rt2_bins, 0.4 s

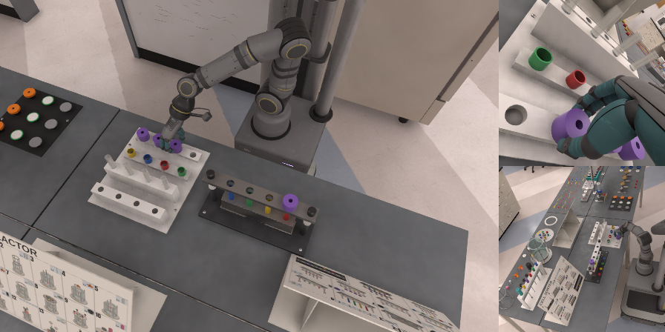R 333 -235 38, 0 0 -100, 91 -41 0, 32, tips 13 14 105, 20 59 105, 5 58 106. Base. Camera 830 205 990, -47 -17 -86, -38 93 2

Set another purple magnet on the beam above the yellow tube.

0 130 153 168 123 129 138 202 127 127 127 128 129 128 128 128 128 128 128 128
